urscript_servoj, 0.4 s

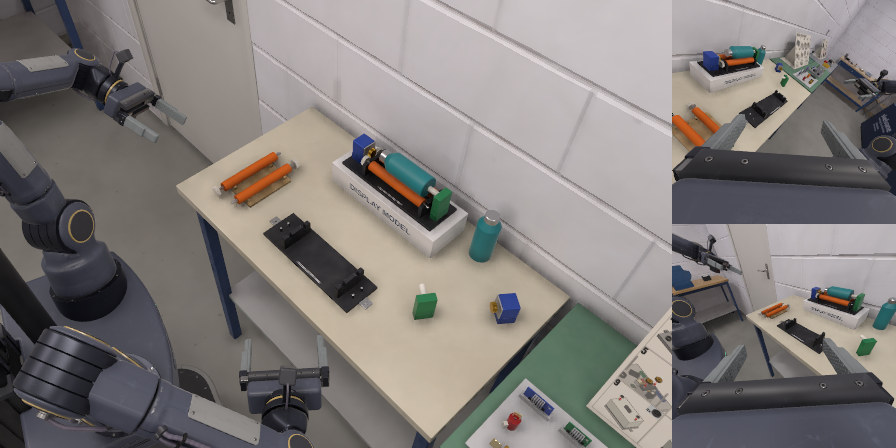R joints 59 4 12 106 49 93 54, 355 -300 271, 37 88 -31, 92 -39 -2, 110. L joints 46 -14 -1 117 53 83 86, 337 277 307, 56 -74 -37, -65 -67 37, 110. Torso joints 505. Base. Camera 214 -749 1176, 29 55 -78, 89 -46 1
servoj([1.0228, 0.0773, 0.2055, 1.8579, 0.8511, 1.6178, 0.9362]) # right
rq_move(0) # right
servoj([0.7952, -0.2410, -0.0152, 2.0502, 0.9300, 1.4546, 1.5042]) # left
rq_move(0) # left
set_torso([0.505])
set_base([0.000, 0.000, 0.0000])

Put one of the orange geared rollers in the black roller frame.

servoj([1.0239, 0.0820, 0.2044, 1.8541, 0.8501, 1.6194, 0.9353]) # right
servoj([0.7934, -0.2443, -0.0116, 2.0515, 0.9305, 1.4515, 1.5086]) # left
set_base([0.032, -0.064, 0.0439])
